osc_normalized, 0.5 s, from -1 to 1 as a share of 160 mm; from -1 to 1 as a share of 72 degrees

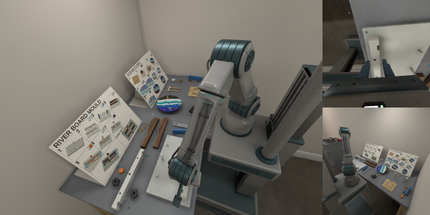R 235 384 57, -1 -28 -96, 100 8 -3, 36. Base. Camera 181 643 704, 35 -66 -66, -92 -39 -9

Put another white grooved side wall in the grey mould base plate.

[0.392, 0.095, 0.178, 0.057, 0.002, -0.006, 0.25, 0.000, 0.000, 0.000]
